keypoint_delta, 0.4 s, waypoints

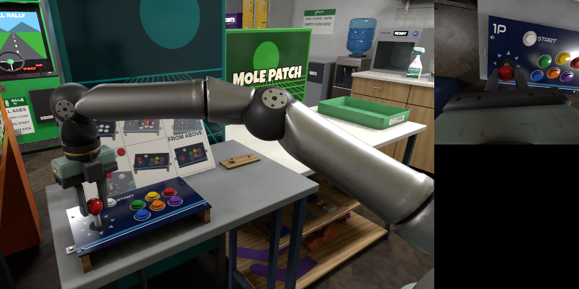R -267 355 520, 0 100 0, 69 0 72, 33. Base. Camera 456, 0 38 92, 100 1 0

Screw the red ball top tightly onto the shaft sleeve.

R500502501518500533484500466 B500500500
